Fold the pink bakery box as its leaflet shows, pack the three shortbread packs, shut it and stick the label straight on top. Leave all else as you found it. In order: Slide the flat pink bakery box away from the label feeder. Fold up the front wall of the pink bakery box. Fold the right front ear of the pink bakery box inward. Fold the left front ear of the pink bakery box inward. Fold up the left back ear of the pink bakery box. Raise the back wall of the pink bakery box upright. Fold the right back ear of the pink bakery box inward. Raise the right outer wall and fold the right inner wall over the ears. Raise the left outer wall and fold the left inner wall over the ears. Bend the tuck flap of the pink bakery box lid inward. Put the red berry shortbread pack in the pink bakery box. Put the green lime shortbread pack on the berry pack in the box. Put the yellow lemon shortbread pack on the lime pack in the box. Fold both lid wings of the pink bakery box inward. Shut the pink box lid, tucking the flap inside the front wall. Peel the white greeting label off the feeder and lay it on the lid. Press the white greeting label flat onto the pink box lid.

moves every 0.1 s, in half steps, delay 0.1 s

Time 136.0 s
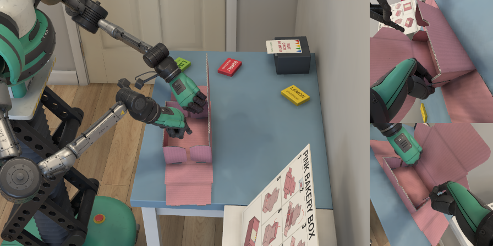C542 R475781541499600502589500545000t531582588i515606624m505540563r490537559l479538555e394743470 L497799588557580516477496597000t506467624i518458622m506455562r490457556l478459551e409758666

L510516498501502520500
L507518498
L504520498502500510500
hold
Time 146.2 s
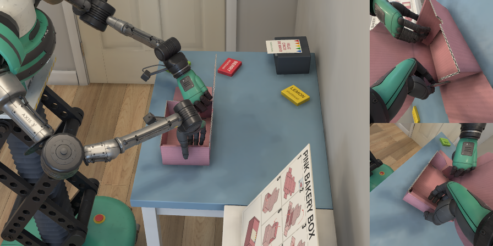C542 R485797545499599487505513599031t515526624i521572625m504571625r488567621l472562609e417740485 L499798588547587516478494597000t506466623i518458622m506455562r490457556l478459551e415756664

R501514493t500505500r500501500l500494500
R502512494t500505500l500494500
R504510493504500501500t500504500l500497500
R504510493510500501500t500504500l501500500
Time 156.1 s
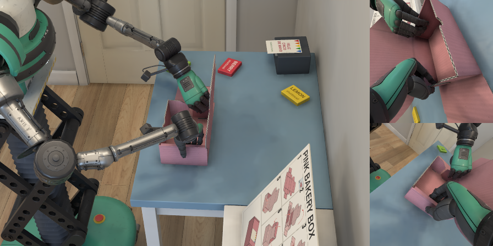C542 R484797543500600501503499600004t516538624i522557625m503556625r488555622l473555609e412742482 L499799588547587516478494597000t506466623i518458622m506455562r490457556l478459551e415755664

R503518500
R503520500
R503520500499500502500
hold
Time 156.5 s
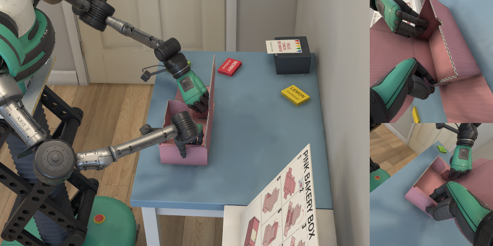C542 R484797543501600501502499600003t516538624i521556625m503556624r488554621l473555609e412742482 L499799588547587516478494597000t506466623i518457622m506455562r490457556l478459551e415755664

hold
R503520500 L502510501500500503500t507484496i502511494
R503522500 L500516503502500504500t501500500i500501500
R503520500 Lt500501500i500499500
R503518500 L500512503t501501500i500498500
L500490503t501501500i500498500
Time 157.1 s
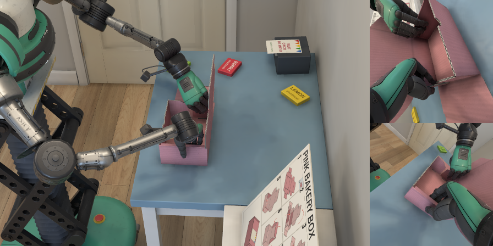C542 R484797543501600501502499600003t516538624i521556625m503556624r488554621l473555609e412742482 L498800588546587516479493597000t505468624i518456623m506455562r490457556l478459551e415756664

L499468504t501502500i500498500
L495438512496498505500t504507500i498486501m500501504r500501504l500501501
L492420522491492513500t506511500i497479502m500502507l501502505
R501516498 L482426540478476531500t507514500i498475502m500501508r500503504l500501504
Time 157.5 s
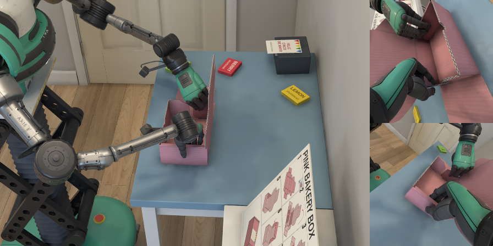C542 R484797543501600501502499600003t516538624i521556625m503556624r488554621l473555609e412742483 L497791589544588515478494597006t508473624i517447623m506455565r490458558l478459552e416753667

L471446555467462551500i499481502m500500503r500501505l500501503
L468466559462456560500t503505501i499489501m500500502r500501505l500500502
R503518500 L473474553466462555500m500500504r500500504
L484486534478476534500l501500502
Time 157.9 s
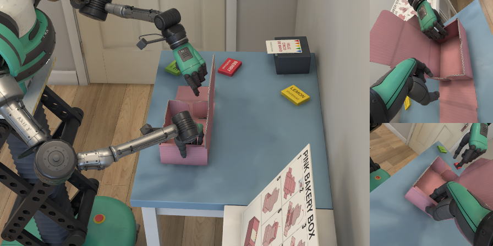C542 R484797543501600501502499600003t516538624i521557625m503556624r488554621l473555609e412742482 L489781599511599501455504589029t514484624i515424626m506456570r490460564l478461556e412751674

L495496515493490515500t501499500i500499500r500500502
R501518498 Ll500500502
Ll500500502
hold
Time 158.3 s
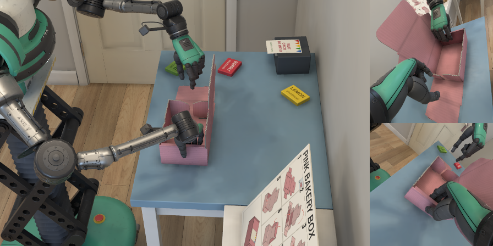C542 R484797543501600501502499600003t516538624i521557625m503556624r488554621l473555609e412742482 L487780602501600495448505585029t515483625i515423626m506456574r490460566l479461558e411751675

Lt514486500i505487500m499501494r500501495l501501496
Lt513481499l501501496
Lt513472492i505487500m499502494r500501495
Lt506471488i502493500m500502495r500502496l500501498
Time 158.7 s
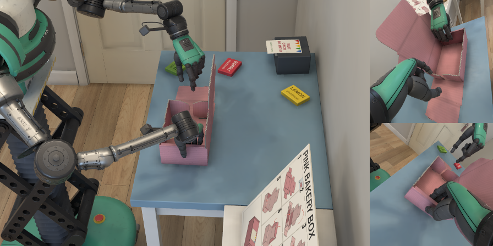C542 R484797543501600501502499600003t516538624i521557625m503556624r488554621l473555609e412742482 L487780602501600495448505585020t527469624i519412626m506457569r490461562l479461556e411751675

Lt504472485i501495500m500502496l500501499
Lt501475482i500496500
Lt500478481i500496500m500501499
Lt500482483i500496500
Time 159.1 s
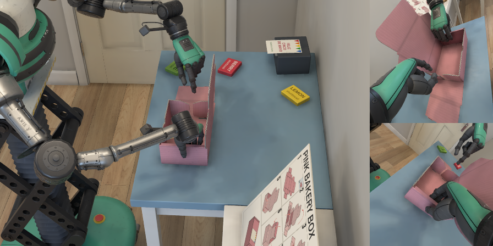C542 R484797543501600501502499600003t516538624i521557625m503556624r488554621l473555609e412742482 L487780602501600495448505585000t531435606i521405626m505459564r490463559l479462554e411751675

Lt500486487i500496500
Lt500492492i500495499
Lt500496496i500494499
Li501494498
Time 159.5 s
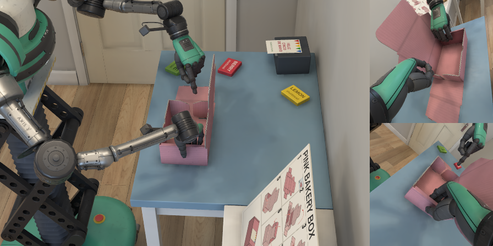C542 R484797543501600501502499600003t516538624i521557625m503556624r488554621l473555609e412742482 L487780602501600495448505585000t531419590i521398625m505460564r490463559l479462554e411751675

hold
Li501496499
Li500499500
Li500499500
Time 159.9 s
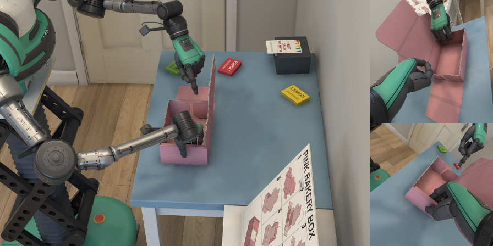C542 R484797543501600501502499600003t516538624i521557625m503556624r488554621l473555609e412742482 L487780602501600495448505585000t531418590i521392623m505460564r490463559l479462554e411751675

L503500500
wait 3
R501516498 L503506537497504500500
R501512498502500501500 L501512575494510498500
R503510497 L502518608493516496500
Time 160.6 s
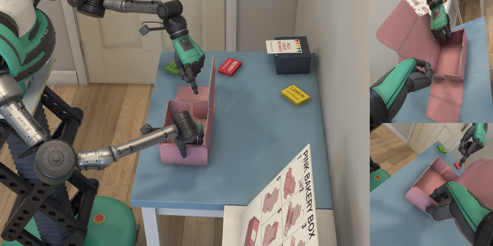C542 R484797543501600502502498600003t516538624i521557625m503556624r488554621l473555609e412742482 L487780606501600494450506586000t531418590i521391623m505460564r490463559l479462554e408749679

R501508496503500500500 L503520616491518495500
R501508496503500500500 L510522620490522494500
R501506493506500500500 L518526614487526494500
R501506490511502499500 L532532604483534496500
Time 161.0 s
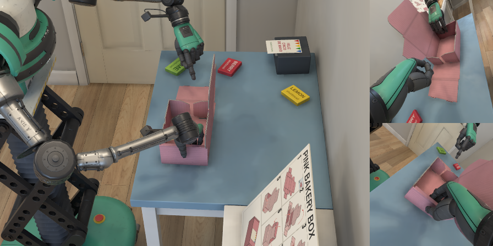C542 R484797543501600504501496600003t516538624i521557625m503556625r488554622l473555609e412743482 L488784629504599487463514592000t531418590i521391623m505460564r490463559l479462554e402745686

R500506487514502499500 L540536595477540496500
R499506489515500497500 L540542579476540495500
R499506492513500498500 L530556557476530495500
R499506492508500499500i499479490m501491495 L515572532477516496500
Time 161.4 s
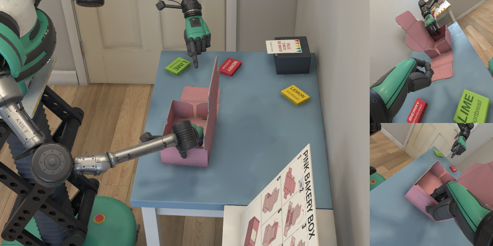C542 R484797542502599514501486599003t516539623i521558626m503556625r488554622l473555609e409744481 L495792646502595470487530595000t531418590i521391623m505460564r490463559l479462554e414745679

L498592509481500497500
L490588484486494498500
L491560452486498498500
R499504502497502500500i504477489 L496526444486504498500
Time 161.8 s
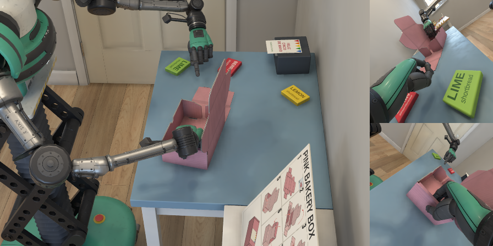C542 R484797541502599516501484599002t516540623i516559625m503556625r488553621l473555609e409744481 L495808646503590457489543590000t531418590i521391623m505460564r490463559l479462554e419748670

R499504504490502502500i504476489 L497508461490504499500
R499504510482500503500t502531483 L499504486493500499500
R500506513476500503500 L500502497
R500506513479500503500 L500502500497500500500
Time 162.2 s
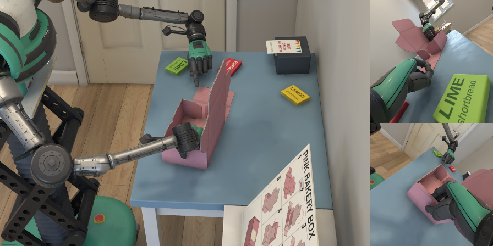C542 R484797542502600508502492600003t518540623i520559625m503556624r488552621l473555609e411743482 L495810639504587450492550586000t531418590i521391623m505460564r490463559l479462554e420749667

Ri500477490
R499506504
hold
Rt499532483r500499500
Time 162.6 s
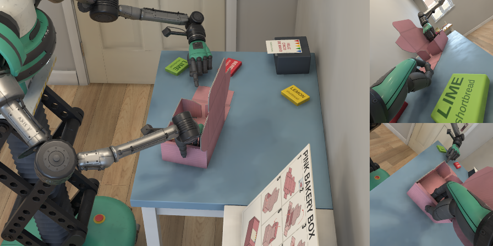C542 R485797543501600502503498600003t519540623i521559625m504555624r488551621l473555609e412742482 L495810639503586450492550586000t531418590i521391623m505460564r490463559l479462554e421749667

hold
hold
L499500502
L499498502
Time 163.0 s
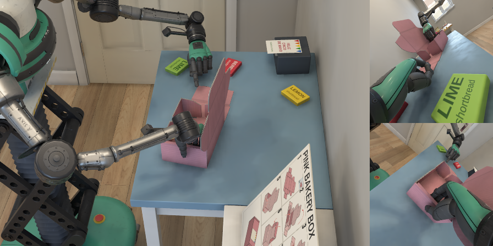C542 R485797543501600502503498600003t519539623i521559625m504555624r488552621l473555609e412742482 L495810639503586450492550586000t531418590i521391623m505460564r490463559l479462554e421749667

Rt498532483r500498499 L499498502
hold
hold
R497504500 L499492523504498501500
Rt497532483 L501484545510496501500
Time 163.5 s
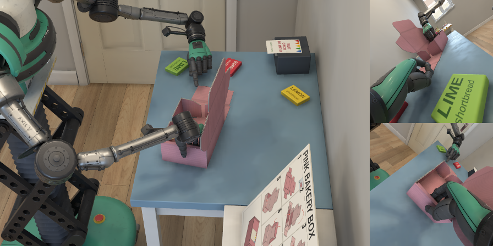C542 R485797543501600502503498600003t519539623i521559625m504555624r488551621l473555609e412742482 L494809639503586450492550586000t531418590i521391623m505460564r490463559l479462554e420749668

R497502500 L500482552511496502500
R497502500499498502500 L496486541510496501500
R494502498503494500500 L492492528507498501500
R493502496508490499500 L490496518507498501500
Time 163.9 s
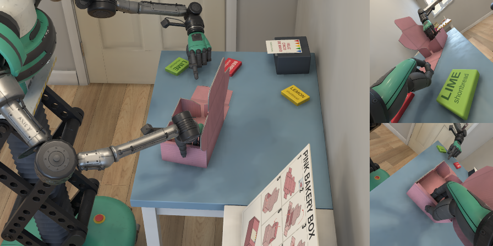C542 R484797543500600502502498600003t518539623i521559626m504555624r488551621l473555609e412742483 L494806649504590457489544589000t531418590i521391623m505460564r490463559l479462554e417748673

R490502494510486498500t496532483 L489500509504498501500
R490502494511484496500 L490502505503498500500
R490502494513486498500 L492506501500498500500
R491502495513486498500 L494506498500496500500
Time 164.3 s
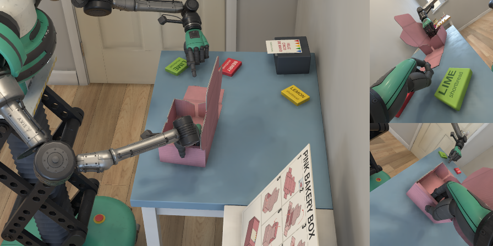C542 R483797543502600509493491599003t518540623i521559626m503555624r487552621l473555609e411743482 L492807651504591459488541590000t531418590i521391623m505460564r490463559l479462554e414749675

R491502495513488498500 L495508496
R494502495510490498500t496531484i498477489 L497506497
R495502496506494500500
hold
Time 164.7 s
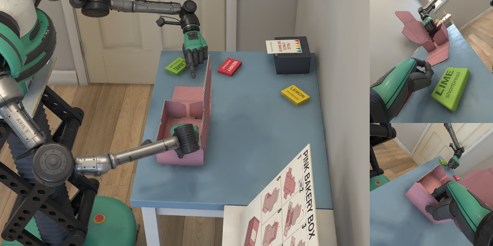C542 R481797542502599517486484598003t518540623i524559626m503556625r487553622l473555609e410744482 L491808650505591459486541590000t531418590i521391623m505460564r490463559l479462554e413750675

Ri495480491r501494498l500499500
hold
Rt496531483i497478490
R501506498t498530484i502476489r501493497l501498499
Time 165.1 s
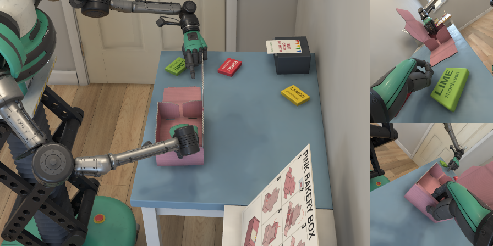C542 R481797542502598517485483597003t514540623i517559625m503557625r487554622l473555609e410744482 L491808650505591459486541590000t531418590i521391623m505460564r490463559l479462554e412750675

R501512498
R500516500
Rl499500500
R498518499
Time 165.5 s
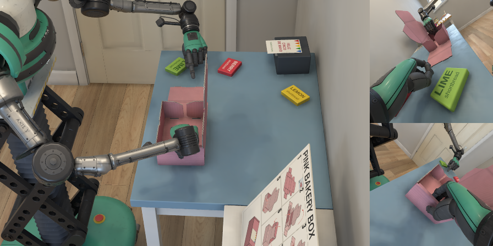C542 R481797542503598518485483597003t515540623i520559625m503556625r487553622l473553608e410744483 L491808650505591459486541590000t531418590i521391623m505460564r490463559l479462554e413750675

R500518497
R498516496
R498516493
R498516490
R499518489 L501500498
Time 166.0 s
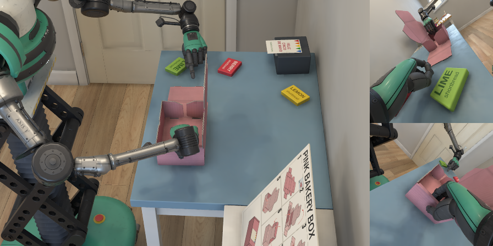C542 R481797542503598518485483597003t515540623i520559626m503557625r487553622l472554609e410744482 L491808650505591459486541590000t531418590i521391623m505460564r490463559l479462554e413750675

R499518489
R499516489
R499516489499500502500t505532483i500479491m501491496l501499500
hold
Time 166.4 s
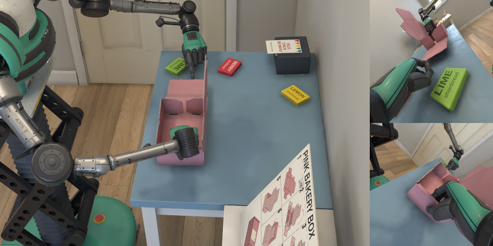C542 R481797540503598518485482597003t516540623i521559626m503556624r487553622l472553609e410744482 L491808650505591459486541590000t531418590i521391623m505460564r490463559l479462554e412750675

hold
hold
Rt500533482m501493497r501497499
L498500496
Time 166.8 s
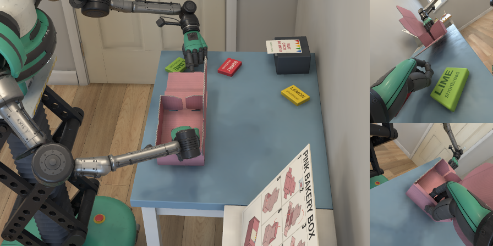C542 R482797540503598519485482597003t519539623i525558626m504555624r487552621l473553609e410744482 L491808650505591459486541590000t531418590i521391623m505460564r490463559l479462554e412750675

L486502483496496499500
L471504467490494499500
R493516499494498500500 L471504454486498498500
R493516502490498502500t499533482i494479490r500496498 L483502449486504498500
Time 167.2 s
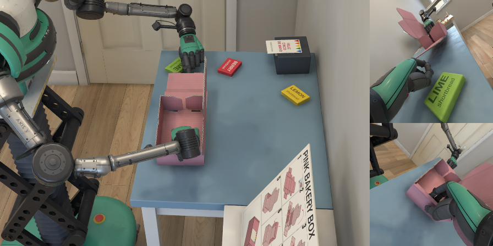C542 R482797540503598518485483597003t519539623i525558626m504555624r488552622l473553609e410744482 L487809645506589454484546587000t531418590i521391623m505460564r490463559l479462554e406753675

R495516503487498502500 L496502462491506498500
R497516503486500504500 L499500480496504499500
R498516506485500503500
R496514507485498503500t496535481i491479490m500494497
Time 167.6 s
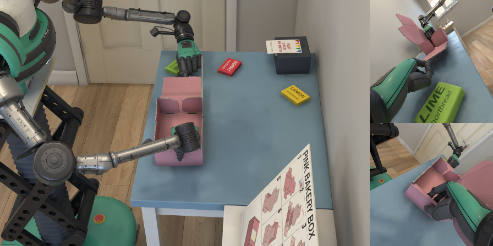C542 R482797541502600510486491599003t521538624i529557625m504554624r487552621l473553609e411743483 L486809639506587450487550586000t531418590i521391623m505460564r490463559l479462554e406755673

R496514507486498501500 L503500497i500499500
R499514504489498501500 L503500497
Rt498533482i500481492m501492496r502494498
Li500498499
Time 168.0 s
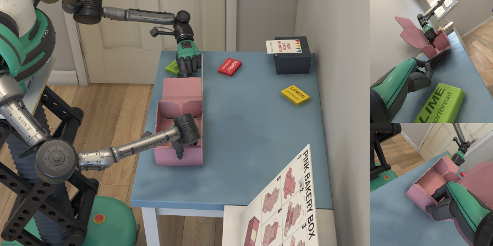C542 R481797542502600503484498599003t518540623i518558625m504556624r487553622l473553609e413742483 L486809639506587450487550586000t531418590i521392623m505460564r490463559l479462554e406755673

Li500496498
R502514501 Li501495498
Li501494498
hold
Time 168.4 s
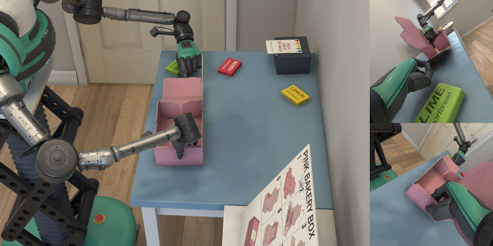C542 R481797542502600503484498599003t518540623i519558625m505556624r488553622l473553609e413742483 L486809639506587450487550586000t531418590i521389622m505460564r490463559l479462554e406755673

Li501497499
Rt497533482 L504502498i501498499
Li501501500
Li500504502
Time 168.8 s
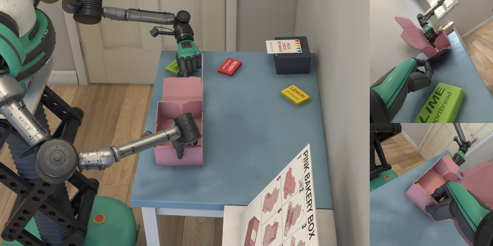C542 R481797542502600503484498599003t518540623i519558625m505556624r488553622l473553609e413742483 L486809639506586450487550586000t531418589i522389622m505460564r490463559l479462554e406755673

Rt496532482 Li499505502
Li499505502
Li498505502
R502512501t497517493i500490497m500496498r500497499 Li498506502
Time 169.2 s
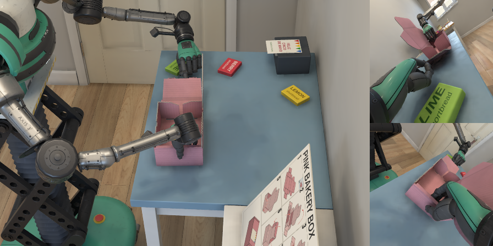C542 R481797542502600503484498599003t518540623i519559625m505556624r488553622l473553609e413742483 L486809639506587450487550586000t531418590i521395624m505460564r490463559l479462554e406755673

Rt500499500i500499500m500499500r500499500 Li499504501
R500510500i500501500m500501500r500501500l500501500 Li500499500
R500508500t500499500i500501500m500502500r500502500l500502500 Li502495498
R500498500t500499500i500502500m500503500r500503500l500503500 Li503494498
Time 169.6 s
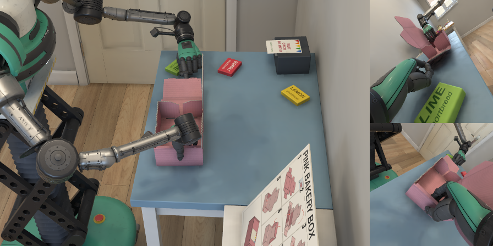C542 R481798542501600502484498599007t518537623i519560625m504558625r488554622l473554609e413743483 L486809639506587450487550586000t531418590i520396624m505460564r490463559l479462554e406755673

R500490500t500499500i500503500m500503500r500503500l500504500 Li504494498
R499464502t498490500i500509499m500508500r501508499l499508500 Li503498499
R500426503500502500500t497486501i501509500m500509501r500513499l499514501 Li501501500
R498416514496522502500t497487500i501506500 Li499503501
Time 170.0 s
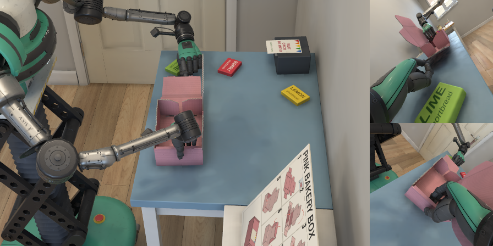C542 R481791542501600502485498599023t517528624i520568625m504565625r488563621l473563609e413741482 L486809639506587450487550586000t531418589i524392623m505460564r490463559l479462554e406755673

R493444533489552504500t498495500m500504500r499507500l500509500 Li497505502
R486478554485572505500t499500500i501500500 Li498503501
R479492567483576504500 Li499499500
R484518565487560502500 Li499497499
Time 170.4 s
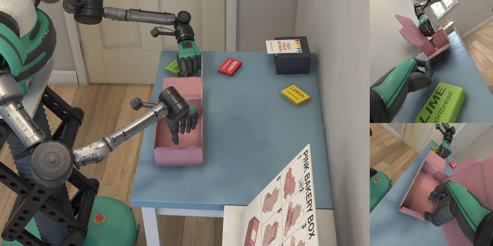C542 R479784551498600493526508596031t515523624i521569625m504569625r487570621l473571609e411740479 L486809639506587450487550586000t531418590i521395624m505460564r490463559l479462554e406755673

R488564553
R497594534499510502500 Li500496498
R500594516e493524520 Li501496498
R500566503 Li501495498
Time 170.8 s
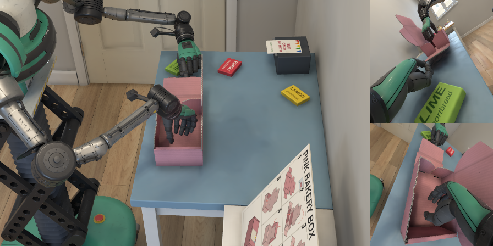C542 R477799559495599490540511591031t515524624i521569625m504569625r487570621l473572609e410746484 L486809639506587450487550586000t531418590i521392623m505460564r490463559l479462554e406755673

R498532499 Li502495498
R498508499
Li500501500
Li499505502
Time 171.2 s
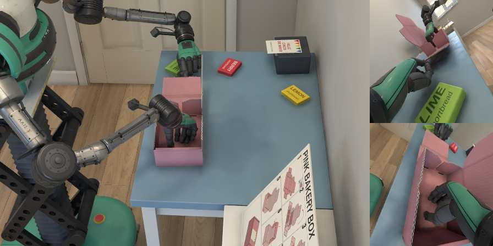C542 R477803558495599491540511591031t515524624i521569625m504569625r487570621l473572609e410746485 L486809639506587450487550586000t531418589i522388622m505460564r490463559l479462554e406755673

Li498508503
Li499505502
R497498500 Li500501500
Li500497499
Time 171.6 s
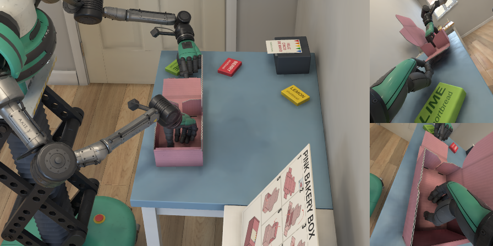C542 R477803558495599491540510591031t515524624i521569625m504569625r487570621l473572609e409746484 L486809639506587450487550586000t531418589i521395624m505460564r490463559l479462554e406755673

Li501498499
R500498500
Li500499500
Li500501501
R500502500 Li500501501
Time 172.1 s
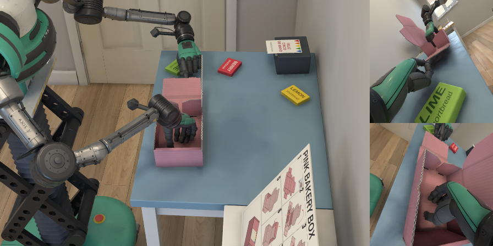C542 R477802559495599491540510591031t515524624i521569625m504569625r487570621l473572609e409746484 L486809639506587450487550586000t531418589i521392623m505460564r490463559l479462554e406755673

R500510500502498501500 Li500499500
R500520500503498500500
R500524500 Li500497499
R500522497 Li500497499
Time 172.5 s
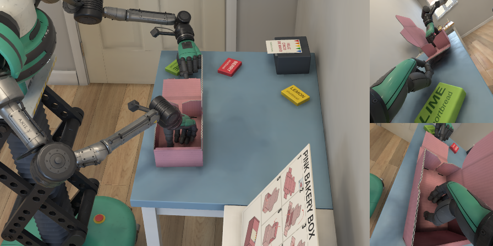C542 R477805559496600492539509592030t515524624i521569625m504569625r487570621l473572609e409747485 L486809639506587450487550586000t531418590i521392623m505460564r490463559l479462554e406755673

R497520495 Li500497498
R497522492i500503501m500501501 Li501498499
R495524490
Ri500505502 Li502495498
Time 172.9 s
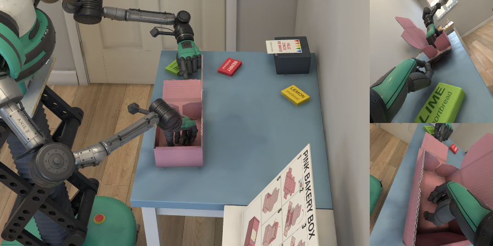C542 R477805559497600494539507592028t515524624i521566624m504568624r487570621l473572609e409748485 L486809639506587450487550586000t531418590i521391623m505460564r490463559l479462554e406755673

Rm499503502
Ri500506502 Li502495497
Ri500507502 Li501498499
R497526492 Li500501500
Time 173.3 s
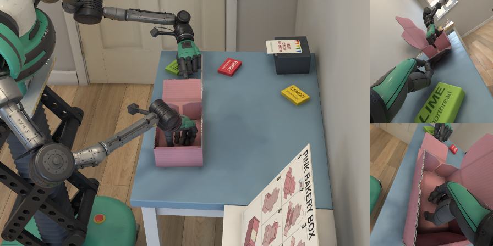C542 R477805559497600494539507592029t515524624i521566624m504568625r487570621l473572609e408748485 L486809639506586450487550586000t531418590i522388622m505460564r490463559l479462554e406755673

R497528492i500508502m499504502 Li499500500
R498530490i500508503 L492494491499498502500i498499499e482500511
Ri500509503 L477486478494494500500i498497499e453508520
Ri500510503 L472470465494494500500i499496498
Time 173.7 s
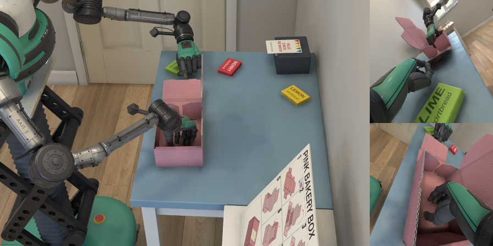C542 R477805559497600495539506592028t515524624i521566625m504568625r487570621l473572609e408748485 L485808638506586450486551585000t531418590i520391623m505460564r490463559l479462554e403755675

Ri500511502m500505502 L486450461497498500500i501495498
Ri500512502 L501434459499506502500i503498499
Ri500512502 L509432453500510500500i504501501
Ri500512502m500505502 L510436445503510500500i504504502
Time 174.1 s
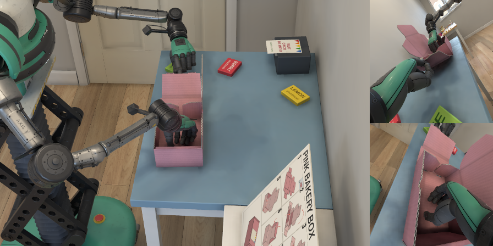C542 R477805559497600495539506592029t515524624i521566625m504569625r487570621l473572609e408748485 L481798630506585448487552584000t531418589i521389622m505460564r490463559l479462554e398755677

Ri500513502 L511442438507510501500i503506503
L508458448506510502500i500506502
Ri500514502m500505502 L506480471i498504501
Li495502501
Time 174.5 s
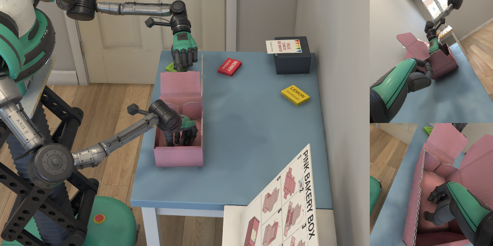C542 R477805559497600495539506592030t515524624i521567625m504569625r487570621l473572609e408748485 L482787620502587451492549587000t531418590i523396625m505460564r490463559l479462554e402754677

Ri499514502 L504502498500500500500i494502501
Ri499515502 Li495502500
Li498496499
Rm501505502 Li502490496
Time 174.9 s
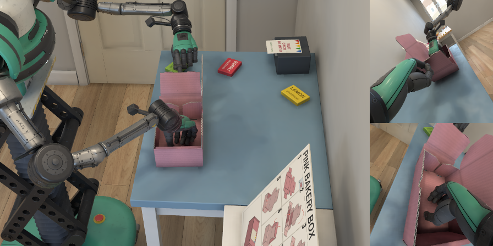C542 R477805559497600495539506592030t515524624i521567625m504570625r487570621l473572609e408748485 L482787619503587451493549587000t531419591i517400626m505460564r490463559l479462554e402754677

Ri499516502 Li507492498
Rm501504502 L507502501i508493498
Ri499516502 L508502499i508495498
Ri499517502 Li507495498
